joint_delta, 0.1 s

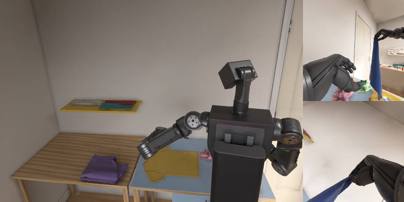R joints 23 12 -49 138 -14 -66 27, 445 51 1285, 69 31 -65, 54 38 75, 0, tips 10 36 104, 15 42 105, 3 41 106, -11 38 102, -24 40 92. L joints -26 53 14 102 141 -57 -50, 381 296 1130, 3 -86 -51, -83 26 -49, 34, tips 13 -16 105, 18 -63 105, 3 -63 105, -10 -63 102, -23 -64 92. Torso joints 939. Base. Camera -947 55 1906, 87 33 -36, 34 -94 -5

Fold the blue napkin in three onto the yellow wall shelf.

Rt505516493i502489495m501494496r500500500l500500500 L500500500500500500500501t500500500i500500500m500500500r500500500l500500500 B500500500
